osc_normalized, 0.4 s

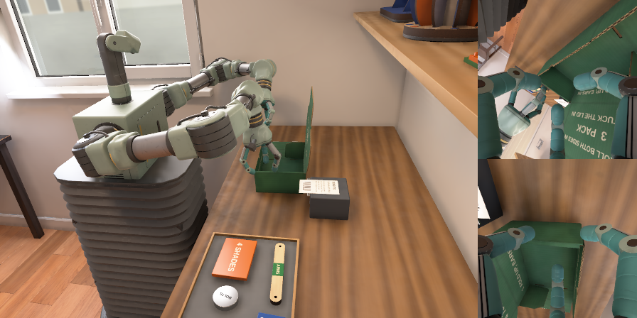R 469 0 106, 17 0 -99, -85 51 -15, 65, tips 0 -40 143, 35 20 143, -36 21 143. L 432 223 149, -2 -63 -78, 32 73 -60, 44, tips 0 30 133, 26 -15 133, -26 -15 133. Base. Camera 596 -934 622, -19 87 -46, 98 18 -7

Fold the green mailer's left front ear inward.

[0.177, 0.370, -0.070, 0.037, 0.130, -0.393, 0.08, 0.000, 0.000, 0.000, 0.000, 0.000, 0.000, 0.000, 0.000, 0.000, -0.103, 0.242, -0.311, -0.061, 0.229, 0.320, 0.38, 0.000, 0.000, 0.000, 0.000, 0.000, 0.000, 0.000, 0.000, 0.000, 0.000, 0.000, 0.000]
